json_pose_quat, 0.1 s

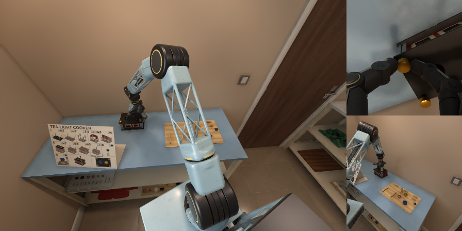R 790 64 992, 0 0 -100, 79 61 0, 17, tips 0 -22 175, 30 104 173, 0 18 178, -30 99 175. Base. Camera 13 166 1759, 63 -33 -70, -46 -89 0
{"arm": {"position": [0.790, 0.064, 0.992], "rotation": [0.001, -0.439, -0.898, 0.000], "gripper": 0.017, "thumb": [0.000, -0.022, 0.175], "index": [0.030, 0.104, 0.173], "middle": [0.000, 0.018, 0.178], "ring": [-0.030, 0.099, 0.175]}, "base": [0.000, 0.000, 0.000]}

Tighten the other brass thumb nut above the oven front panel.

{"arm": {"position": [0.789, 0.065, 0.995], "rotation": [0.001, -0.465, -0.885, 0.004], "gripper": 0.003, "thumb": [0.000, 0.000, 0.166], "index": [0.030, 0.104, 0.172], "middle": [0.000, -0.016, 0.160]}}
